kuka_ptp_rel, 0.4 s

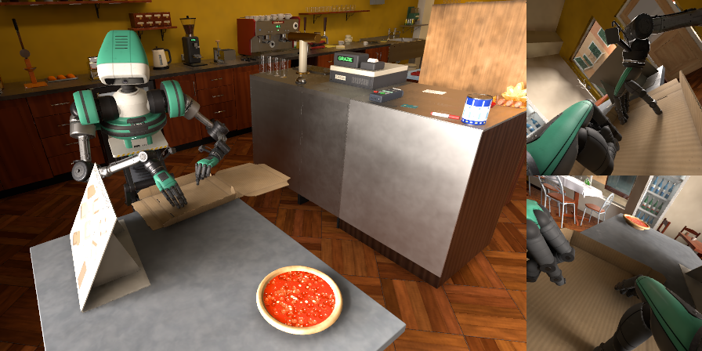R joints 44 14 -49 101 16 -74 51, 534 61 797, 1 26 -96, 99 14 5, 96, tips 16 -10 123, 21 106 124, 4 106 125, -13 107 121, -28 104 102. L joints 10 45 -8 111 96 -41 -53, 511 162 833, 35 -46 -81, -49 65 -58, 0, tips 21 -44 80, 17 -47 124, 6 -44 74, -10 -40 66, -22 -39 59. Torso joints 196. Base. Camera 1814 -182 1532, -79 41 -46, 47 88 -3

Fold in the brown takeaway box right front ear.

R: PTP_REL {A1 0.18, A2 0.06, A3 0.21, A4 0.83, A5 0.20, A6 -0.93, A7 0.06}
R: SET_thumb({thumb_x -1.9, thumb_y 0.3, thumb_z -0.3})
L: PTP_REL {A1 0.19, A2 -1.14, A3 -0.46, A4 -1.81, A5 0.53, A6 -0.22, A7 -2.24}
